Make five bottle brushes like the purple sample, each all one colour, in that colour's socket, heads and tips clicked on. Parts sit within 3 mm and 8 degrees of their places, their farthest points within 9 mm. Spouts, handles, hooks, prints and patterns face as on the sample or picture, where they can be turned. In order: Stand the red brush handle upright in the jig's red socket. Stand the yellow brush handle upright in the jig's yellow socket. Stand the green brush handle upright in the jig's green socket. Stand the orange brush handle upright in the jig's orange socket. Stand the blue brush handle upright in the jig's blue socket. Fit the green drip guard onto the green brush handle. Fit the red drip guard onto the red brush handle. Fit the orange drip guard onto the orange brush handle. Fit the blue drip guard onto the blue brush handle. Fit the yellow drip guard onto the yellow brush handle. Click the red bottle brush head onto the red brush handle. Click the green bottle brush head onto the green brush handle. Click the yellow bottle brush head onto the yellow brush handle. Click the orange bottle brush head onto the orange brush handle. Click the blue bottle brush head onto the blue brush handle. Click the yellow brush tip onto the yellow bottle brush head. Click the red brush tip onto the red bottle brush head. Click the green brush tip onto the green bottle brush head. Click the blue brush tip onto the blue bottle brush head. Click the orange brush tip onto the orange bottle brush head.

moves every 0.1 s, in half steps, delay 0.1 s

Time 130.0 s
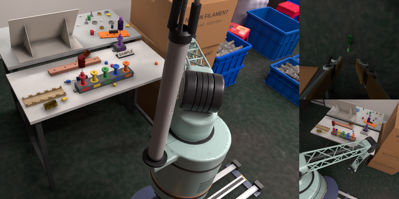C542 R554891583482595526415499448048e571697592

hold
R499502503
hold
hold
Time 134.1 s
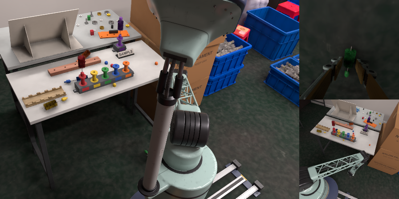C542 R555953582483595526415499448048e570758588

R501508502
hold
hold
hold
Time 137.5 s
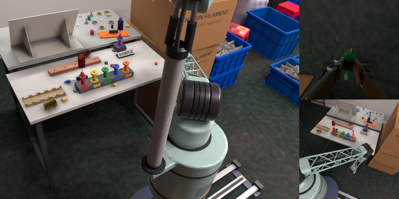C542 R555914582484595527414500448033e570719588

R500468500e499466496
R500478500e499478496
R500490500
hold
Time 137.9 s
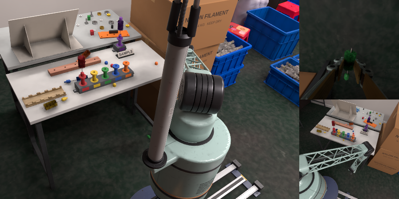C542 R555907582484595526415500448033e570712588

hold
R494480500
R485462499498502501500
R477438496493510505500
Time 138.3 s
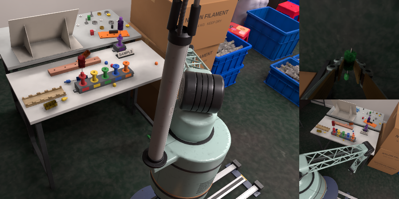C542 R554906582483595527414500448033e570711588

R471424489488516509500
R467406486481522513500
R466398483478524516500
R466394483475528520500
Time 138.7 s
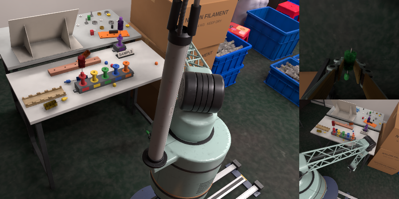C542 R549891580482596523409493458033e565696593

R467394480475528520500
R468394482475528520500
R470392481477528519500
R470392481477528519500
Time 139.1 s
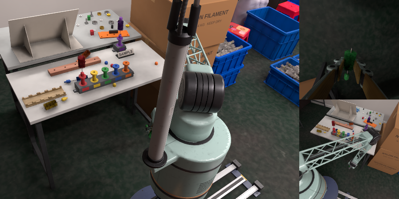C542 R543872577476596514405480477033e564674597

R469392479478530521500
R470392481476530522500
R470394481478530521500
R472392482478528521500
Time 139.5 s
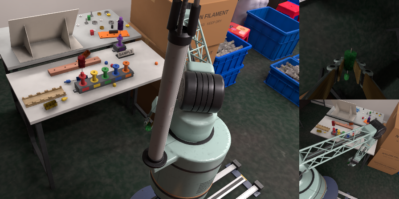C542 R536847573466594507406466505033e565653598

R474392482478528521500
R474390482478530521500
R474392482478530521500
R474392482480530522500
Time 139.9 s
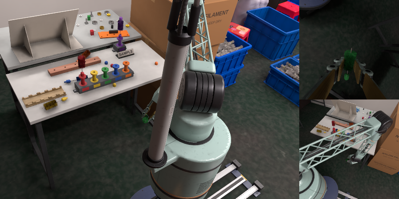C542 R531827570458591502413459526033e568634597

R477390483480530522500
R479390484480530522500
R482390485480530522500
R483390487480530522500
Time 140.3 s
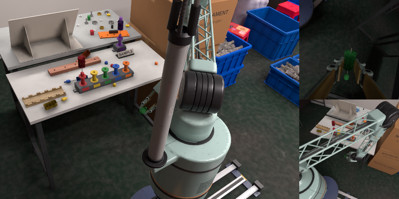C542 R526802566447585502429454553033e573616593

R483390487481530524500
R483390489481530524500
R486388492481530524500
R486388497483530523500
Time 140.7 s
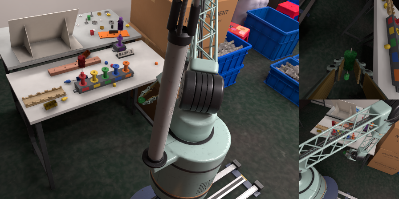C542 R522780563437578505449454572033e579599588

R485390499483530523500
R482390502483530523500
R477390508483530523500
R469392515483530523500
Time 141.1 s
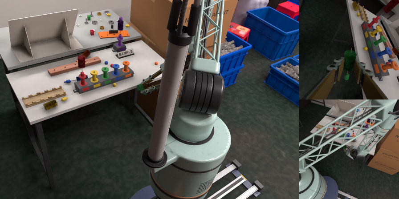C542 R519757563430570512473458587033e583583580

R459398521483530523500
R444410527486530524500
R431422534486532524500
R418434538486532524500
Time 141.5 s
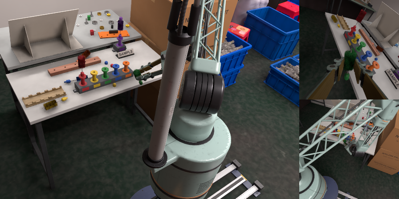C542 R511736567424562519497467594033e578567572

R411446541487532524500
R405456543487532524500
R402464542487532524500
R400472541487532524500
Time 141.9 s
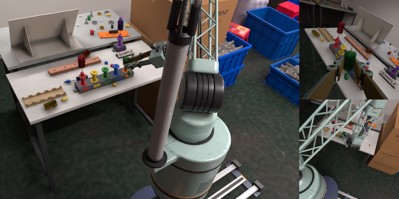C542 R496725574422555529519478596033e560562569

R400480541487532524500
R407486538489528521500
R416490533492524518500
R435496526494518513500
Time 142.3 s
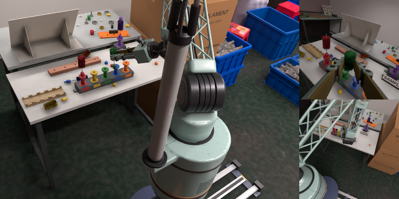C542 R474720583421547541543494590033e536564568

R452502520
R472506510499504504500
R483508506501502502500
R493506505
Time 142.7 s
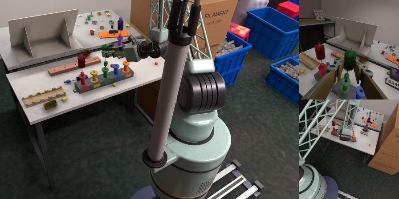C542 R463719587422543545550500586033e524566567

hold
hold
hold
R504496499501500502500
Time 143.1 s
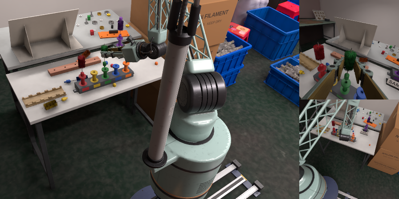C542 R462720587422543546551500586033e522568568

R506494498
R506494498
R504498499501500502500
R504508499
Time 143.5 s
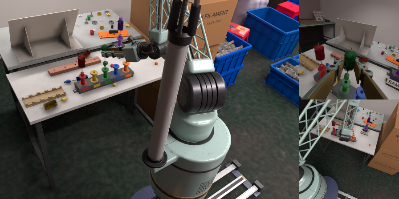C542 R463719587422542546551500586033e523567568

R502520499
R500526500
R500526500
R500520500
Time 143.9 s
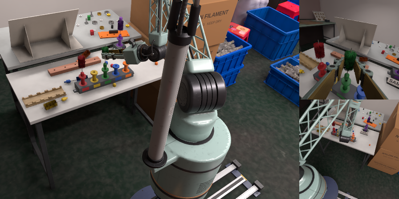C542 R463723587422541546551500586033e523572570

R500516500
R500516500
R500516500
R498514501
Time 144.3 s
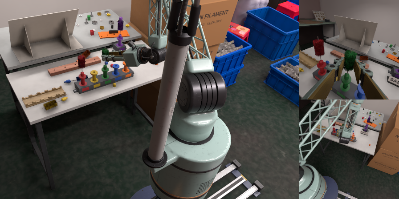C542 R464726587422541547551500586033e522576573

R500508500499500498500
R500498500
R500490500
R498488501
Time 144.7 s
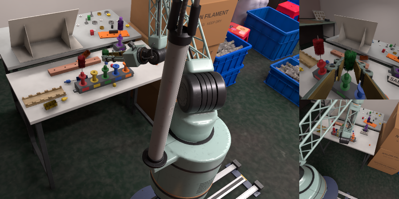C542 R464726587422542546551500586033e522577573

hold
hold
hold
R500506500
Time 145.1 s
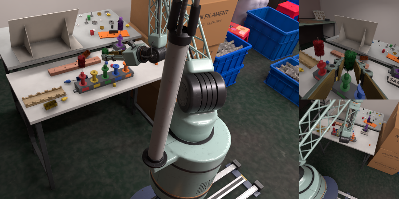C542 R463725587422542546551500586033e522574572

R500510500
R500508500
hold
hold
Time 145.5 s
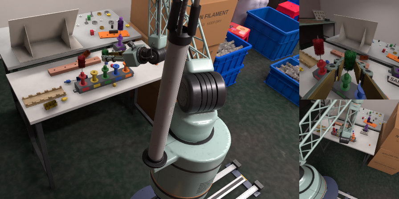C542 R463727587422542546551500586033e522576573

hold
R500500500500500500517
hold
hold
hold
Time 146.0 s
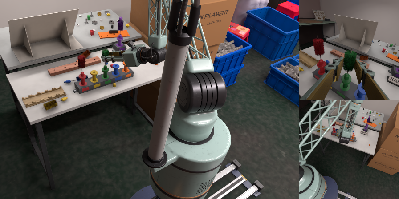C542 R463727587422542546551500586046e522576573

hold
hold
R514492491
R529484481
R545476471505494502500
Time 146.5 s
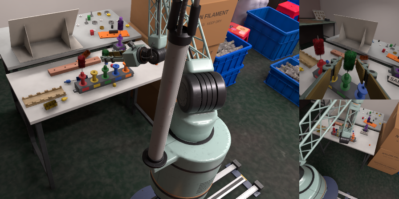C542 R464726586422542546551500586050e523576573

R545476465511486502500
R536482465518478502500
R521488465523470504500
R510496469524466506500
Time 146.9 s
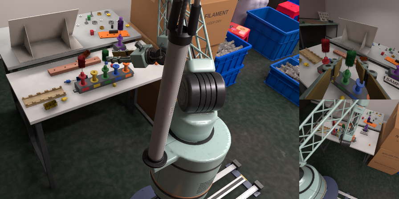C542 R473721580419539544545493589050e535575575

R506498470525464506500
R502496465525464504500
R498500467525464504500
R496500465525464504500
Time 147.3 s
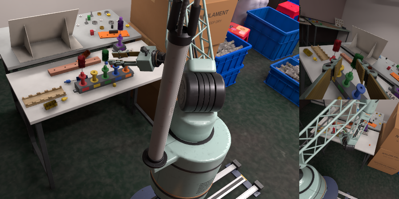C542 R474720573410530530524477594050e547581580

R495502468527464503500
R492502467525466504500
R490502467525466504500
R490504467524466502500
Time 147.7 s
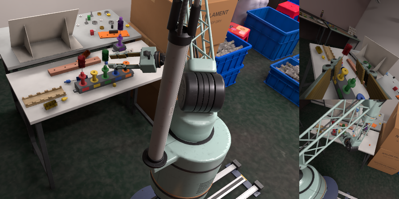C542 R473720566404524513503461592050e552585582

R489504470526466501500
R485502471526466501500
R485502469525466499500
R483502470523468500500
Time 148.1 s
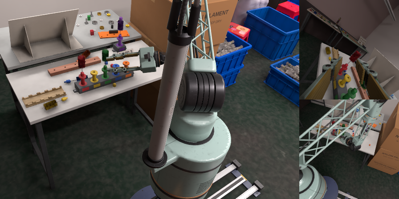C542 R471721560403522495483444581050e552586583

R483504470523468500500
R481504471524468502500
R482502473526468501500
R480504473525468499500
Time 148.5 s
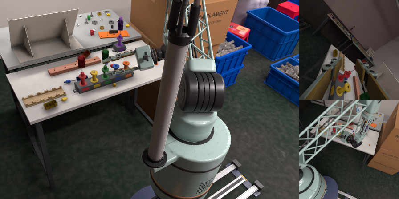C542 R467722554406524477467431564050e546583581

R478504474525466499500
R478502474525466499500
R478502474525468499500
R476502475523468500500
